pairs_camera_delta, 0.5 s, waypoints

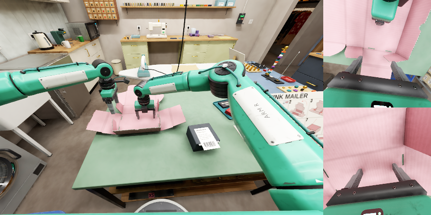R -100 60 698, 0 75 67, 100 -6 7, 90. L -261 -7 604, -1 77 63, 11 63 -77, 87. Base. Head -1 41. Camera 522, 0 -75 -66

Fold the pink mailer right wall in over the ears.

R: position x=+0 y=+8 z=+7 rotation rx=-0.2 ry=-0.1 rz=+0.1 grip=-1 | L: position x=-18 y=-46 z=+59 rotation rx=-2.7 ry=-1.0 rz=-1.2 grip=+21 | base forward=+0 left=+0 turn_left=+0.0
